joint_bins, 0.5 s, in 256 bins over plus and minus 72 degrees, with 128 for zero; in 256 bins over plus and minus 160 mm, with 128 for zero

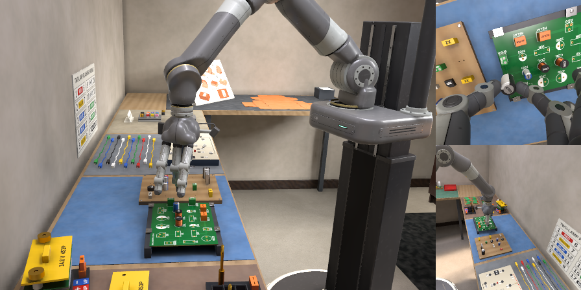R joints 14 43 18 95 -28 50 -56, 650 -2 100, 2 3 -100, 61 80 4, 21, tips 0 -23 176, 30 106 171, 0 21 179, -30 105 171. Torso joints 802. Base. Camera 1043 994 518, -43 -85 -29, -90 44 3

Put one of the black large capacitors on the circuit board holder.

129 135 135 117 118 137 96 10 128 128 128 128 128 128 128 128 128 128 128 128 128 128 128 128
